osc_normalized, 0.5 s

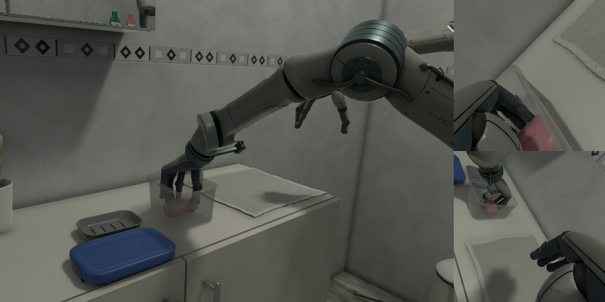R 499 0 1017, 0 0 -100, 90 44 0, 93, tips 15 -10 122, 21 103 119, 4 105 123, -13 105 119, -28 101 98. L 699 277 833, 1 7 -100, -99 15 0, 50, tips 16 -13 122, 21 -77 123, 4 -79 122, -12 -74 119, -28 -75 108. Camera 107 865 1167, 60 -76 -24, -77 -63 6

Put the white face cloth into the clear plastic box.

[0.031, 0.002, 0.003, 0.011, -0.020, -0.021, -1.00, 0.000, 0.000, 0.000, 0.000, 0.000, 0.000, 0.000, 0.000, 0.000, 0.000, 0.000, 0.000, 0.000, 0.000, 0.000, -0.004, -0.001, -0.021, 0.000, 0.000, 0.000, 0.25, 0.000, 0.000, 0.000, 0.000, 0.000, 0.000, 0.000, 0.000, 0.000, 0.000, 0.000, 0.000, 0.000, 0.000, 0.000]
